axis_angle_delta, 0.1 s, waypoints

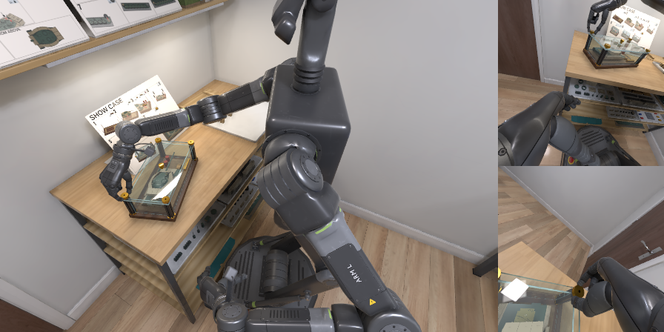R 548 74 128, 3 3 -100, 31 95 4, 10, tips 15 29 125, 16 64 125, 6 45 69, -10 42 62, -21 41 56. L 154 260 54, -21 -73 -66, -97 9 21, 96, tips 15 12 123, 21 -106 124, 4 -106 125, -13 -107 122, -28 -104 102. Base. Camera 43 551 804, 10 -71 -70, -99 -15 1

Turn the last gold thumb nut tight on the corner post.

right position: 0.0 0.0 0.1; rotation: -0.49 0.38 -0.79 0.4; gripper: 1.6; thumb: 0.1 -0.4 -0.1; index: -0.2 0.5 0.0; ring: 0.0 0.0 0.0; little: 0.0 0.0 -0.1
left position: 0.0 0.0 0.0; rotation: 0.71 -0.71 -0.02 0.3
base: 0.0 0.0 0.0
